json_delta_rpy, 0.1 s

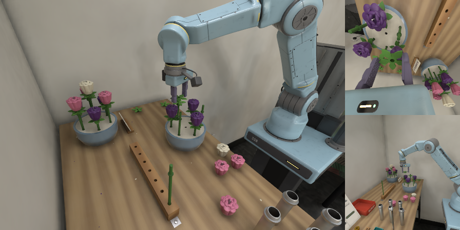R 590 -163 222, -2 5 -100, 93 36 0, 51. Base. Camera 870 260 482, -45 -71 -54, -85 52 3

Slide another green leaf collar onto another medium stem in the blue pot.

{"arm": {"position": {"x": 0.7, "y": 7.6, "z": -6.9}, "grip": 0.65}}
